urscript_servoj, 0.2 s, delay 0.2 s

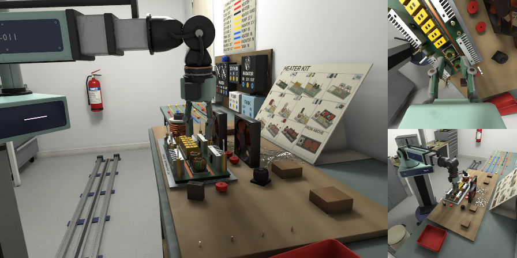R joints -38 90 49 49 7 -91 -67, 468 369 117, -8 9 -99, 96 27 -6, 37. Torso joints 699. Base. Camera 829 -141 276, -58 78 -24, 81 59 -3
servoj([-0.6711, 1.5777, 0.049, 0.049, 0.1263, -1.5857, -1.1656])
rq_move(157)
set_torso([0.699])
set_base([0.000, 0.000, 0.0000])

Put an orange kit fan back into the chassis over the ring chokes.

servoj([-0.5683, 1.6087, 0.079, 0.079, 0.3469, -1.6665, -0.2938])
set_base([0.000, 0.000, -0.0001])
